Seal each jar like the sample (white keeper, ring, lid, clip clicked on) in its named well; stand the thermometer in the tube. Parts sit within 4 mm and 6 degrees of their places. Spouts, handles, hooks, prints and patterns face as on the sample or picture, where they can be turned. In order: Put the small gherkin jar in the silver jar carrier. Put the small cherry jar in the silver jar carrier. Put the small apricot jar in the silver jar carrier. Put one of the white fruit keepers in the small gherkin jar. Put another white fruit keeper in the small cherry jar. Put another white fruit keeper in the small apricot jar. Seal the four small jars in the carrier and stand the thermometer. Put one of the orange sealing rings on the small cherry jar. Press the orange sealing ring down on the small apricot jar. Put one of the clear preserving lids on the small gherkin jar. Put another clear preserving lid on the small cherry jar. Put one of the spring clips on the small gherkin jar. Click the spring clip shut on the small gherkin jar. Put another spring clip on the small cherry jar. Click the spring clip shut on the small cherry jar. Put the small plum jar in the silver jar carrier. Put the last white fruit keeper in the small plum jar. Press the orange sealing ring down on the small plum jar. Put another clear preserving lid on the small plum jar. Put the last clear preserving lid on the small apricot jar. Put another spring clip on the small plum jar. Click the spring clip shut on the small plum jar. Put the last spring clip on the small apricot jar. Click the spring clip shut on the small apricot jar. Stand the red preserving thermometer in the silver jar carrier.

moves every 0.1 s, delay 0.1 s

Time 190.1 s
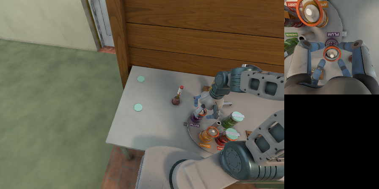C556 R584661334500600500444500583067t500457657i542500658m500543657r457500657e586549279

R494478501
R480475505m500503500
R464479508
R453491511
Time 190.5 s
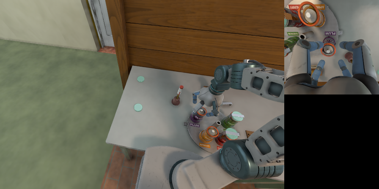C556 R576652336500600501445500583073t500454657i546500658m500546657r454500657e584548275

R448504511
R447513511
R447516512
R448517511
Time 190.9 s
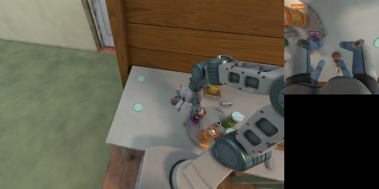C556 R554656340501600500445500583074t500453657i546500658m500546657r454500657e576549286

R448517511
R448516511
R448516511500499501500e469511529
R448516512
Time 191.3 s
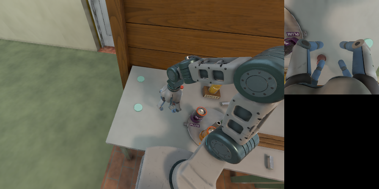C556 R532663345501600500444500583074t500453657i546500658m500546657r454500657e563552300

R449517511
R448517511
R449517511
R451518511
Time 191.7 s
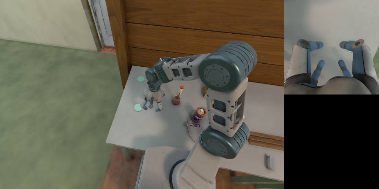C556 R510670350500600500444500583074t500453657i546500658m500546657r454500657e547557311

R454519510
R464519508
R477517505
R490510502
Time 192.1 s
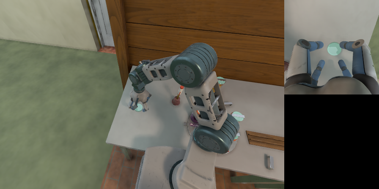C556 R494678353501600500444501583074t500453657i546500658m500546657r454500657e533564318

R497503501
hold
hold
hold
hold
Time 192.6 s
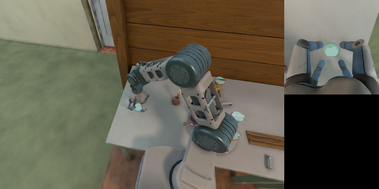C556 R493679353500600500444500583074t500453657i546500658m500546657r454500657e532564318

hold
R501499500
hold
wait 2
R499507500t500505500i495500500m500495500r504500500
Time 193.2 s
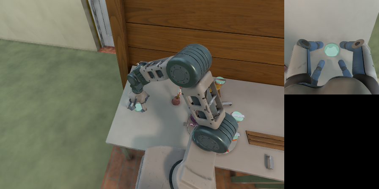C556 R493679353500600500444500583074t500453657i546500658m500546657r454500657e533564318

R499513500
R500516500t500505500i495500500r504500500
R500515500t500505500i495500500m500495500r504500500
R500509500t500505500i495500500m500495500r504500500
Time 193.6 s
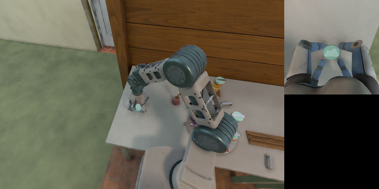C556 R493685353500600500444500583062t500460657i540500658m500541657r458500657e530567320

Rt500505500i495500500r504500500
Rt500505500i495500500m500496500r504500500
Rt500505500i495500500m500496500r504500500
Rt500499500i495500500m500501500r504500500
Rt500501499i498500499m500499499r500500501
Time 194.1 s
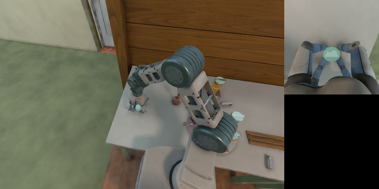C556 R493686353500600500444500583054t500464658i535500658m500538658r463500657e530567320

Rt500504499i494500498m500494498r504500499
R501499500t500508498i489500496m500488497r510500497
R504491499t500509497i487500495m500486496r513500495
R509481498m500487496r512500496
R522475495
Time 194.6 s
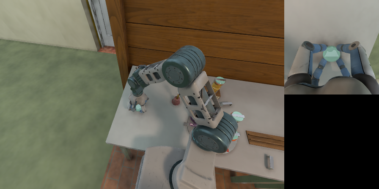C556 R494683353500600500444500583051t500466657i534500657m500536657r464500657e533565319

R536474493
R546476490
R549479489
R550481489
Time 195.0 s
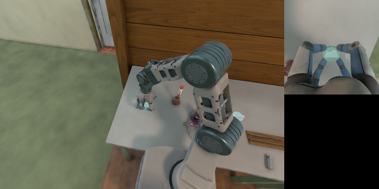C556 R510673350500600501444499583051t500466657i533500657m500536657r464500657e548557310

R551482489
R551482489
R551483489
R551483489
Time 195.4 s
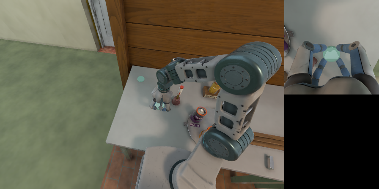C556 R531665345499600501444499583051t500466657i533500657m500536657r464500657e564551299

R551483489
R551482489
R551482490
R551483490
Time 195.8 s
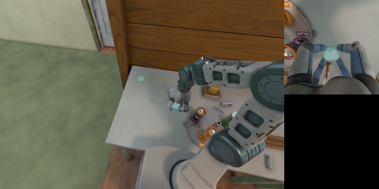C556 R551659341499600501444499583051t500466657i533500657m500536657r464500657e574549289

R551484489
R550487489
R548491489
R537500492
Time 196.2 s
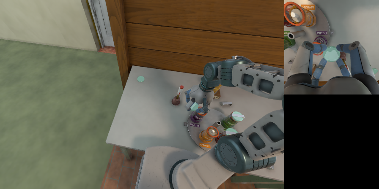C556 R575651336499600501444499583051t500466657i533500657m500536657r464500657e584548275

R524508495
R511508498
hold
R500500500
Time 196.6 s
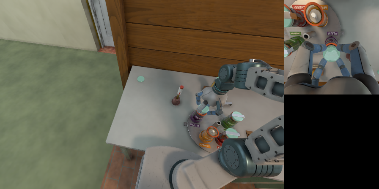C556 R584654334500600500444500583051t500466657i533500657m500536657r464500657e585548274

hold
hold
hold
R500503500
R501506499e504502503
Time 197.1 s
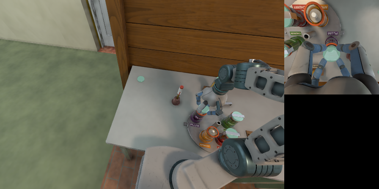C556 R584654334500600500444500583051t500466657i533500657m500536657r464500657e585548275

R501508499
R500507499
R499507501
R500507500
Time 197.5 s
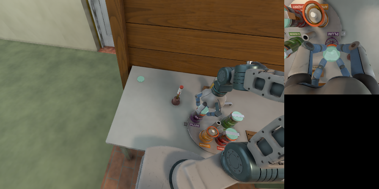C556 R584657334500600500444500583051t500466657i533500657m500536657r464500657e586549276

hold
R500501500
R500501500
hold
hold
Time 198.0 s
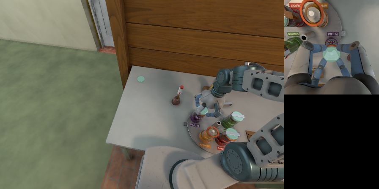C556 R584658334500600500444500583051t500466657i534500657m500536657r463500657e586549277

Rt500506498i491500497m500490497r509500497
Rt500502499i497500499m500497499r503500499
R500500500t500499500i501500500m500501500r499500500
R500498500t500497500i503500500m500503500r497500500
R500489500t500495500i505500500m500505500r495500500
R500477500t500489500i512500500m500511500r489500500
R497463503i510500500m500508500r493500500
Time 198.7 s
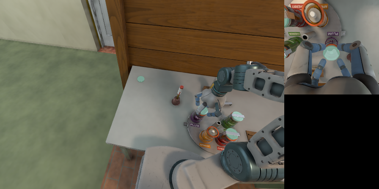C556 R584653334500600500444500583063t500459657i540500657m500542657r458500657e586548274

R493456507
R483457516i502500500m500501500
R474465524
R467480532
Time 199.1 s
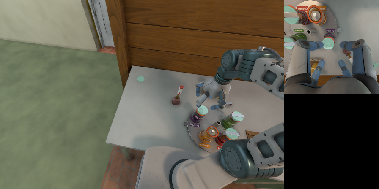C556 R578636340500600501444499583074t500453657i546500657m500547657r454500657e585548272

R463493537
R460503538
R460507538
R461509537500500500500
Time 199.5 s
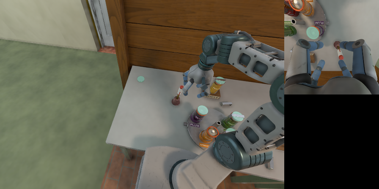C556 R562636355500600500444500583074t500453657i546500657m500547657r454500657e578549289

R461509537
R461509537
R461509537
R461509536
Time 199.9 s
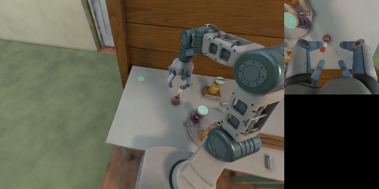C556 R545639371500600499444501583074t500453657i546500657m500547657r454500657e567553307

R461509537
R462509537
R462509537e473521535
R461509536
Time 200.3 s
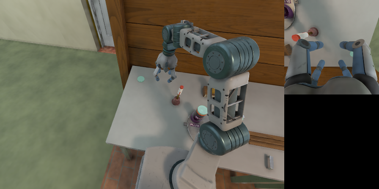C556 R528643387500600499444501583074t500453657i546500657m500547657r454500657e555560323

R461509536
R461510537
R462511537
R464516535
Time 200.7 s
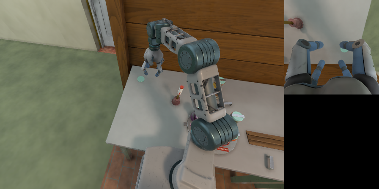C556 R514647400500600499444501583074t500453657i546500657m500547657r454500657e544568334

R466523533
R471533528
R478541522
R486547515
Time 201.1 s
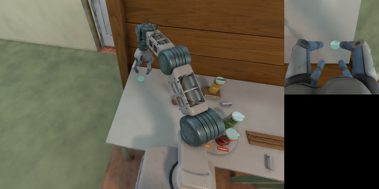C556 R499661414500600499444501583074t500453657i546500657m500547657r454500657e528587348

R493548508
R498541504
R500530501
R500516500
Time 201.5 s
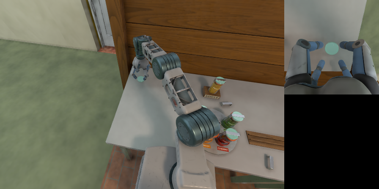C556 R497678416500600499444501583074t500453657i546500657m500547657r454500657e525596352

hold
R501500500
hold
R500501500t500504500i495500500m500495500r504500500
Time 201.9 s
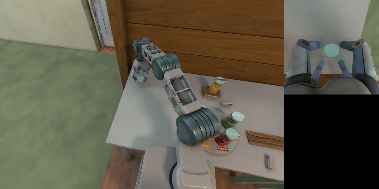C556 R497679416500600500444500583074t500453657i546500657m500547657r454500657e525597352

R500507500e501507501
R500513501t500504500i495500500m500495500r504500500
R501515501t500504500i495500500m500495500r504500500
R500514500t500504500i496500500m500496500r504500500
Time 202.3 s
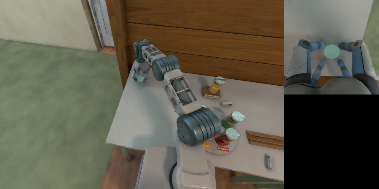C556 R497683416500600500444500583065t500458657i541500657m500542657r458500657e525599352

R500509500t500504500i496500500m500496500r504500500
Rt500504500i496500500m500496500r504500500
Rt500504500i496500500m500496500r504500500
Rt500504500i496500500m500496500r504500500
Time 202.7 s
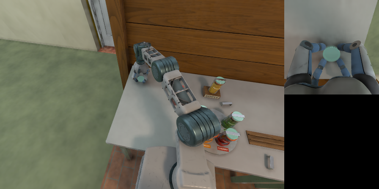C556 R497686416500600500444500583054t500464657i536500657m500536657r463500657e525601353

Rt500499500i501500500m500501500r501500500
Rt500501500i496500499m500496499r504500499
Rt500505498i491500497m500491497r509500497
R500498499t500508498i487500496m500487496r512500496
R500488499
R500475500
R501460501
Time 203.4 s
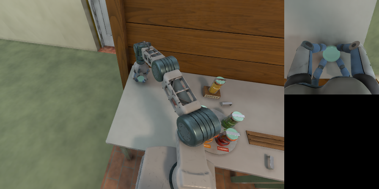C556 R497682416500600500444500583051t500465657i534500657m500535657r464500657e525598352

R501450500
R502445498
R504444494
R510448487
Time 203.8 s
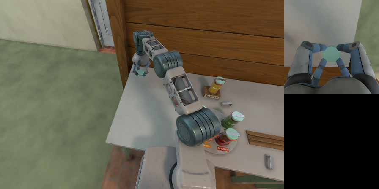C556 R498661416500600500444500583051t500465657i534500657m500535657r464500657e526587349

R518454478e521466481
R526464469e531463473
R532475462
R535486458
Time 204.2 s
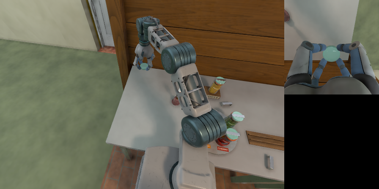C556 R506644406500600501444500583051t500465657i534500657m500535657r464500657e538572338

R536492456
R536495456
R536496456
R536496456
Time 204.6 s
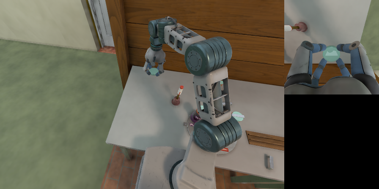C556 R521641387500600501444499583051t500465657i534500657m500535657r464500657e553559321

R537496455
R537496455
R537496456
R536496456
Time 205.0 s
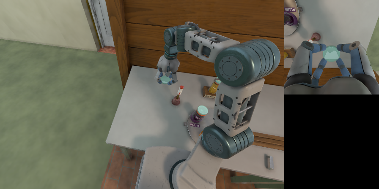C556 R537639369500600501444499583051t500465657i534500657m500535657r464500657e566552303

R536496456
R536496456
R536496457
R536496457
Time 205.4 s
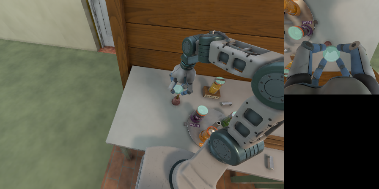C556 R552637350500600501444499583051t500465657i534500657m500535657r464500657e578548284

R537496456
R537496456
R536496456
R536496456
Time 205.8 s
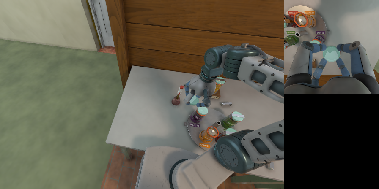C556 R568635332500600501444499583051t500465657i534500657m500535657r464500657e586548262

R536498457
R535505458
R533514460e502502463
R527528467e501496479
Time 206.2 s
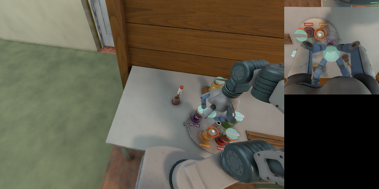C556 R583636314500600500444499583051t500465657i534500657m500535657r464500657e589550243

R520538476e499494496
R511538487e499495508
R504530495
R501517498
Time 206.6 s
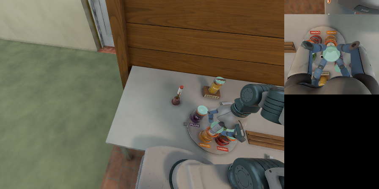C556 R590651305500600500444500583051t500465657i534500657m500535657r464500657e588548244

hold
hold
hold
R500503500
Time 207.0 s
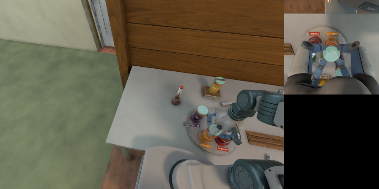C556 R590654305500600500444500583051t500465657i534500657m500535657r464500657e588548245

R500506500
R500508500
R500507501
R500507500
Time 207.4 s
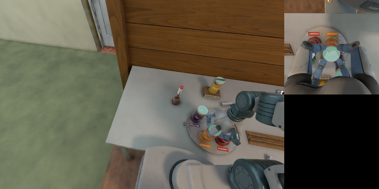C556 R590656305500600500444500583051t500465657i534500657m500535657r464500657e588548247

R500507500
hold
R500501500
hold
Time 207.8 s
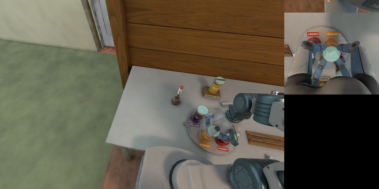C556 R590658305500600500444500583051t500465657i534500657m500535657r464500657e589548249

hold
R500500500t500503499i494500498m499494498r505500498
R500499500t500499500i500500501m500499500r499500500
Rt500498500i502500500m500502500r498500500
Rt500496500i504500500m500504500r496500500
Rt500494500i507500499m500507500r494500500
Ri507500500
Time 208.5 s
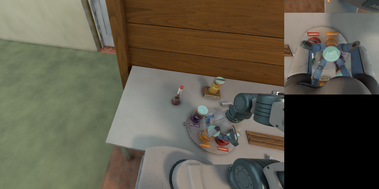C556 R590658305500600500444500583056t500462657i537500657m500537657r462500657e588548249

R500499500
Rm500502500
R500498501t500505500i494500500m500494500r505500500
R502490503t500511500i488500500m500488500r511500500
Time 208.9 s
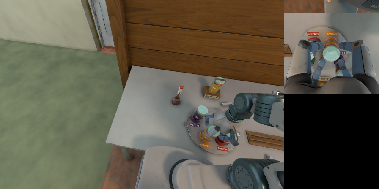C556 R590658305500600500444500583066t500457657i543500657m500543657r457500657e588548249

R506481506500502500500t500511500i488500500m500488500
R514479515500509500500t500501500i499500500m500499500r501500500
R523483525500515500500t500506498i489500496m500489496r510500497
R528489531500518500500t500503500i497500500m500497500r504500500
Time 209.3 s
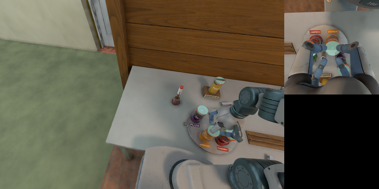C556 R594651310500600500451500587048t500466657i533500657m500533657r466500657e588548250

R530494532500519500500t500503501r503500501e509503531
R531498533500519500500t500501500i498500500m500498500r502500500e513506533
R531501532500519499500t500511496i482500493m500483493r517500493
R530502534501519499500t500504499i494500498m500495498r505500498
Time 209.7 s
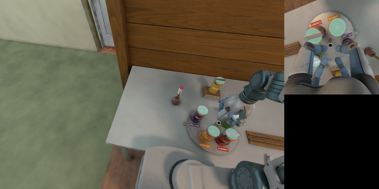C555 R607648324499600499477500597038t500471657i528500656m500527656r471500656e593550264

R530501534501518499500t500508498i489500496m500489496r511500496
R531501532501518499500t500494503i511500504m500511504r491500504
R531501533500519500500m500510504r491500504
R530502533500519500500
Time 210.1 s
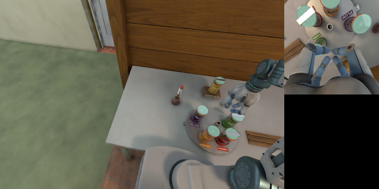C556 R620649337500600500504500600028t500475656i522500655m500522655r477500655e599554279

R530504533501519499500
R529509532501518499500
R527515530501518499500
R523525526500519499500
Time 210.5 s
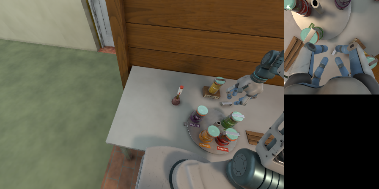C556 R633652351499600499531501595039t500471658i529500657m500529657r471500657e605560293

R519532521500519499500
R513538514501518499500
R508541509501518499500e510520515
R503537504501515499500
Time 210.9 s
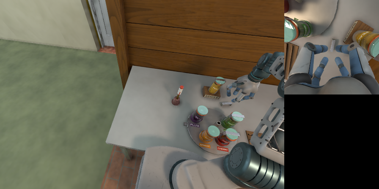C556 R640666359500600499556501583039t500471658i529500657m500529657r471500657e611569303

R501529501501510500500
R499516500
hold
R499500499500500499500
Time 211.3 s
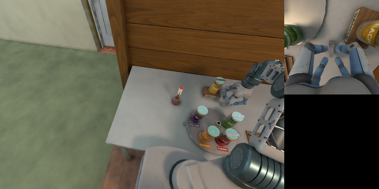C556 R641676360500600500566500575039t500471658i529500657m500529657r471500657e612573306

hold
R500500500500500500500
hold
hold
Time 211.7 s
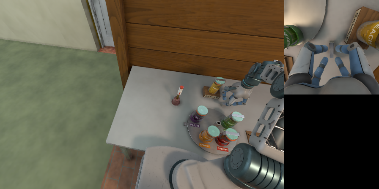C556 R641676360500600500566500575039t500471658i529500657m500529657r471500657e612573306

hold
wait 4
R500505500t500505500i496500500m500496500r504500500
R500510500
R500513499t500506500i496500500m500495500r505500500
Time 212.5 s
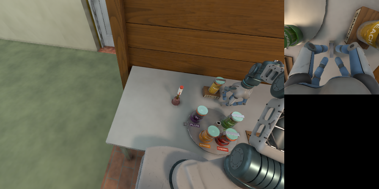C556 R641677360500600500566500575035t500473658i528500657m500527657r472500657e612573307

R500511499t500506500i496500500m500496500r505500500
R500506500t500505500i496500500m500496500r504500500
R500502500t500506500i496500500m500495500r505500500
Rt500506500i496500500r505500500
